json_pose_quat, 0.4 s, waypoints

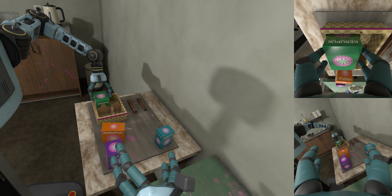R 503 -161 1055, -10 98 -16, 93 4 -36, 112, tips 19 -66 131, 19 66 131, -19 66 131, -19 -66 131. L 332 367 859, 11 -34 -93, 95 30 0, 81, tips 19 49 131, 19 -49 131, -19 -49 131, -19 49 131. Base. Camera 452 -352 1360, 16 80 -57, 99 -13 10
{"right": {"position": [0.503, -0.161, 1.055], "rotation": [0.552, -0.606, -0.462, -0.339], "gripper": 0.112, "thumb": [0.019, -0.066, 0.131], "index": [0.019, 0.066, 0.131], "middle": [-0.019, 0.066, 0.131], "ring": [-0.019, -0.066, 0.131]}, "left": {"position": [0.332, 0.367, 0.859], "rotation": [0.147, 0.583, 0.792, -0.107], "gripper": 0.081, "thumb": [0.019, 0.049, 0.131], "index": [0.019, -0.049, 0.131], "middle": [-0.019, -0.049, 0.131], "ring": [-0.019, 0.049, 0.131]}, "base": [0.000, 0.000, 0.000]}

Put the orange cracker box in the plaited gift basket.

{"right": {"rotation": [0.552, -0.605, -0.462, -0.340]}, "left": {"position": [0.352, 0.308, 0.890], "rotation": [0.089, 0.622, 0.776, -0.062], "gripper": 0.111, "thumb": [0.019, 0.065, 0.132], "index": [0.019, -0.066, 0.131], "middle": [-0.019, -0.066, 0.131], "ring": [-0.019, 0.066, 0.131]}}
